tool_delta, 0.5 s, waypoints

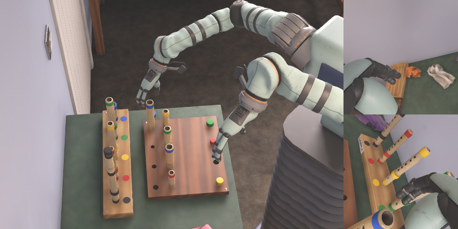R -92 1499 1325, -3 100 -2, -71 -4 -70, 56, tips 13 5 105, 20 74 105, 5 74 105. L 128 1071 803, 0 100 0, 69 0 73, 81, tips 13 10 103, 18 -89 104, 3 -90 105. Base. Camera 1668, -1 77 64, 100 1 0

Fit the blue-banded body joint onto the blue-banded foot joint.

R500499565500500500486t500507500i500491500m500492500 L500499500500500500500 B500500500
